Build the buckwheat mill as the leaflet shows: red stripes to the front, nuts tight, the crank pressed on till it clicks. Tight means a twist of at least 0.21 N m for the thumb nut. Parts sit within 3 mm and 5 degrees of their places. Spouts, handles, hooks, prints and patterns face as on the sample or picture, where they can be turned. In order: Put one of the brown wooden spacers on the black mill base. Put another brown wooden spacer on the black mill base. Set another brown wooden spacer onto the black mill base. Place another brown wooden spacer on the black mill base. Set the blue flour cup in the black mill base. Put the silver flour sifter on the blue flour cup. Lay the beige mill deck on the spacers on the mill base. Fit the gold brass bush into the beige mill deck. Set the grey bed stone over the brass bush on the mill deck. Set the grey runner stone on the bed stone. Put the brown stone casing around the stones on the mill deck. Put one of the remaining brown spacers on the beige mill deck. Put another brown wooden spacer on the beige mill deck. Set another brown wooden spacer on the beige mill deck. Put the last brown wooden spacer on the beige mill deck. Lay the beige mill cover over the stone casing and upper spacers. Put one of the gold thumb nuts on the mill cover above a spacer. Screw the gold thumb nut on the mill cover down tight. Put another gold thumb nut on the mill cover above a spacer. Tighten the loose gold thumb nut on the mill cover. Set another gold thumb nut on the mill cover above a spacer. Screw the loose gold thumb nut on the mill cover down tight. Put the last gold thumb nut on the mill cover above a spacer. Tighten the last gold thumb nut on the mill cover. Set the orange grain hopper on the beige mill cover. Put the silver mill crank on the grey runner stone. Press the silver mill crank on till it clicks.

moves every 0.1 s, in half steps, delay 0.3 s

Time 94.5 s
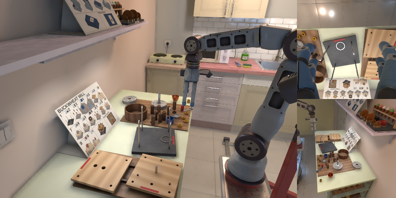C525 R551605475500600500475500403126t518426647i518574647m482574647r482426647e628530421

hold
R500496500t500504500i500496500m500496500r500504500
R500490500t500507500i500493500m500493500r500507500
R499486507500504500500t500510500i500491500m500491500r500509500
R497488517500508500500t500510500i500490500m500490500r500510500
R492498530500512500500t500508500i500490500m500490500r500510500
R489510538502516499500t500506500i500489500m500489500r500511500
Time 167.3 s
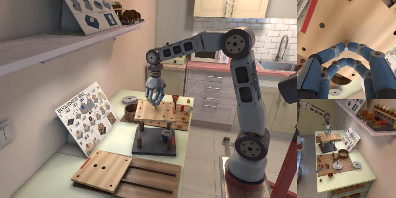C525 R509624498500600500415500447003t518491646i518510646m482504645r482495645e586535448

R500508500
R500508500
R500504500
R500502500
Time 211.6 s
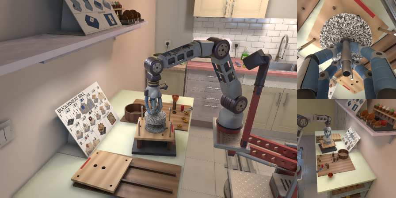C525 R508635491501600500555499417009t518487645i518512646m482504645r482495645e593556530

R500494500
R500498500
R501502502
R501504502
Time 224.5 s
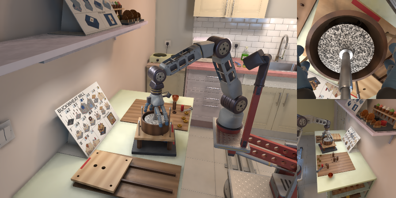C525 R512647494500600500546500411126t518410636i518590636m482589636r482411637e595555531

R500480500
R500474500
R500462500
R500452500
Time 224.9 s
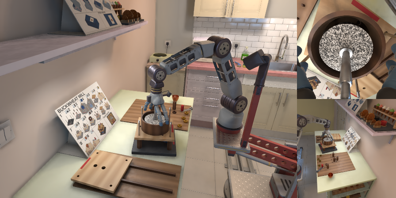C525 R512645494500600500546500411126t518408635i518591635m482591635r482409635e595555531

R500444500m500501500
R500440500t500502502i500499501m500499501r500501501
R500436500t500506505i500495504m500496504r500504504
R500434504500502500500t500509506i500492506m500492506r500508506
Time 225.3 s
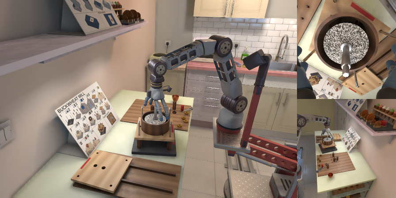C525 R512636494500600500546500411126t518408635i518591635m482591635r482409635e597554532

R499438516500506500500t500511507i500490507m500490507r500511507
R497444528501508502500t500511506i500489507m500488507r500512507
R498460543501510502500t500509505i500488506m500488506r500512506
R499476555499510503500t500508503i500488504m500488504r500511504
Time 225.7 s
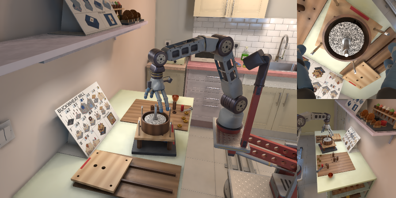C525 R512623494500600500545500411126t518416640i518586639m482586639r482414639e599553533

R499494564499510503500t500506501i500489502m500489502r500510502
R500504566500512504500t500505501i500491501m500491501r500509501
R497516565502512504500t500504500i500491500m500491500r500509500
R499520564502512504500t500505500i500491500m500491500r500510500
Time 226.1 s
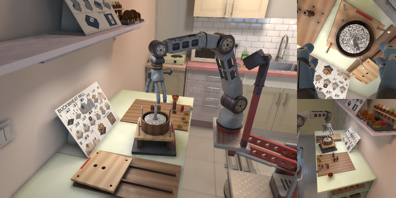C525 R512616504498600499539500408126t518428646i518572646m482572646r482428646e601551536

R499526560501514502500t500507500i500490500m500490500r500511500
R501528559500514504500t500509500i500489500m500489500r500511500
R498534558500514504500t500510500i500489500m500489500r500511500
R499538555500514504500t500509500i500489500m500489500r500511500
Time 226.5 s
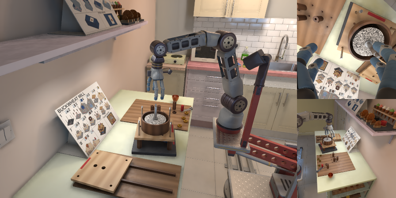C525 R511619517496600500531501405110t518434647i518560647m482560647r482441647e605549541

R500542551499514503500t500508500i500489500m500489500r500511500
R501542550499514503500t500508500i500488500m500488500r500511500
R499546549500514504500t500509500i500488500m500488500r500512500
R500546547500514504500t500509500i500488500m500488500r500512500
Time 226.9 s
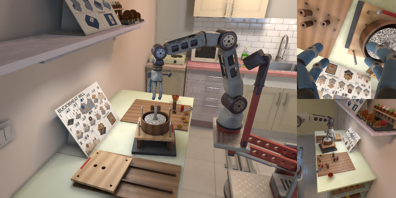C525 R511626529493600500521501402084t518446647i518546647m482546647r482454647e607548545

R499548545500514504500t500509500i500488500m500488500r500512500
R499548545499512503500t500509500i500495500m500495500r500505500
R500552542499512503500t500510500i500495500m500495500r500505500
R500552542499512503500t500510500i500497500m500497500r500503500
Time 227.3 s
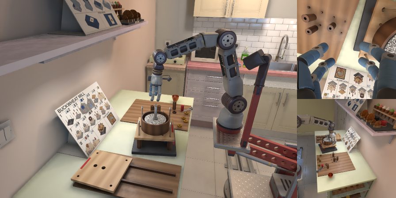C525 R511636538491600500511501401059t518457647i518532647m482532647r482468647e608547548

R500554538500510504500t500504500i500499500m500499500r500501500
R499556536500510504500t500505499i500491498m500491498r500509498
R499558527499510503500t500502500i500499500m500499500r500501500
R499556522500508500500t500502500m500499500r500501500
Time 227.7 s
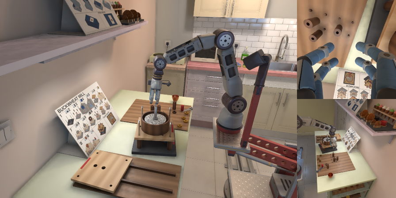C525 R510646547488599500502500400041t518470647i518526647m482526647r482474647e606548550

R500548515501504502500t500508498i500492498m500492498r500508498
R501540511501502502500t500503500i500502500m500502500r500498500
R500532504
R499524503
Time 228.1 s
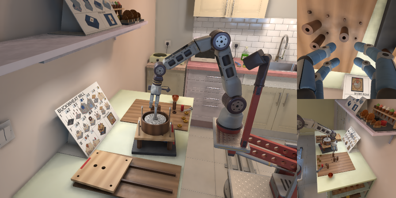C525 R510658553487599500496500400036t518472647i518524646m482523646r482477646e602549552

R500512500i500502501
hold
hold
hold
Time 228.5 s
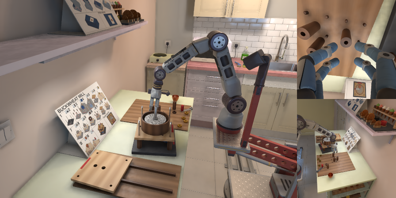C525 R510664554487599501496500400034t518475647i518525646m482524646r482476646e599551553

R500512500
R500524500
R500530500
R502528499t500502500i500498500m500499501r500501501
R500518500t500506500i500494500m500496501r500504501
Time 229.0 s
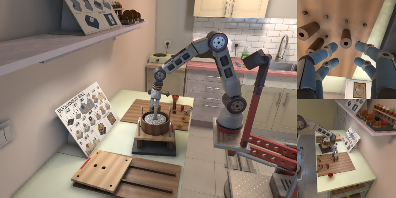C525 R510666554486599501496500400034t518475647i518525647m482525646r482475646e599551553

R500508500t500509500i500491500m500492500r500508500
Rt500505500i500494500m500490500
Rt500503500i500498500m500494500r500506500
Rt500500499m500495500r500505500
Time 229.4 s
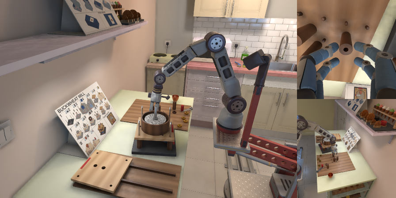C525 R510670554487599501496500400027t518479647i518521647m482523647r482477647e596552553

Rt500504499i500494498m500497499r500503499
Rt500508498i500489497m500493497r500507497
Rt500510497i500486495m500490496r500509496
Rm500492496
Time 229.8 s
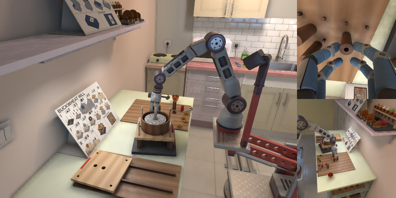C525 R510670554486599501496500400023t518481647i518519647m482515647r482485647e596552553

Rt500510497i500485495m500494498r500505498
R500496500m500497499
R500486500i500486495
R500474500
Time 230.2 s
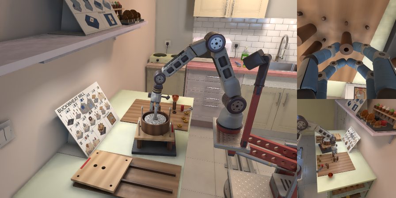C525 R510670554486599501496500400020t518482647i518518647m482506643r482492643e596552553

R500454500500502500500
R496436497
R491414485500504500500
R482402471500508500500
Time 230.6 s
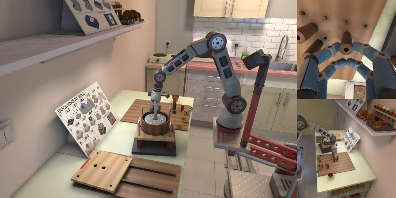C525 R510667554487599501496500400020t518483647i518518647m482506643r482492643e597552553

R473400453500512500500
R465408439499512498500
R460416428499512498500
R455420424500512500500
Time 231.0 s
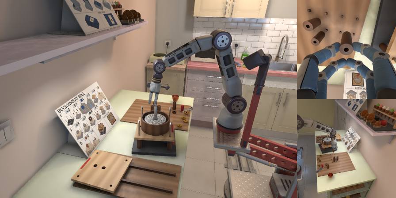C525 R508649550486599501491500400020t518483647i518518647m482506643r482492643e603549552

R455422422500512500500
R453424423500512500500
R453432423500512500500
R455446424500510500500
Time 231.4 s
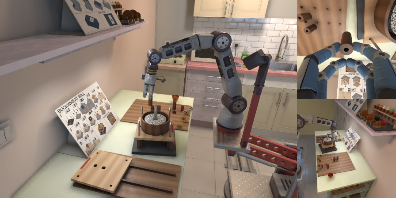C525 R500631535487599503483500402020t518483647i518518647m482506643r482492643e601550547

R466482441
R479518464
R491524485
hold
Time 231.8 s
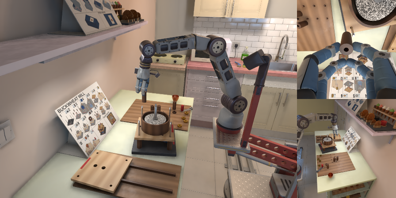C525 R490619519487599504475501403020t518483647i518518647m482506643r482492643e592555540

R500502500
hold
hold
hold
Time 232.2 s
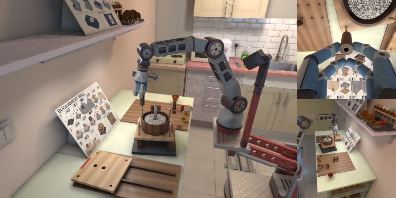C525 R489622516487599504475501403020t518483647i518518647m482506643r482492643e588557538

R500502500
R501506502
R501508502
R501508502
R500510500
R500510500
